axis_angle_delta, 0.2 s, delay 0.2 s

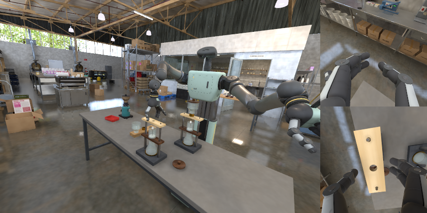R 654 -92 316, -1 1 -100, -99 10 1, 76, tips 0 -47 145, 23 46 146, 0 46 147, -23 102 130. L 789 654 469, 74 36 -57, 45 -90 1, 21, tips 0 20 145, 23 -18 146, 0 -18 147, -23 -100 131. Base. Camera 1318 533 640, -74 -63 -25, -66 75 7

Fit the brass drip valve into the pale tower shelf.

right position: 0.0 -5.0 1.6; gripper: 7.7; thumb: 0.0 0.0 0.0; index: 0.0 0.0 0.0; middle: 0.0 0.0 0.0; ring: 0.0 0.1 -0.1
left position: -3.0 6.9 0.0; rotation: 0.70 0.71 0.10 0.1; gripper: 2.1; thumb: 0.0 0.0 0.0; index: 0.0 0.0 0.0; middle: 0.0 0.0 0.0; ring: 0.0 -0.3 -0.3
base: 0.0 0.0 0.0
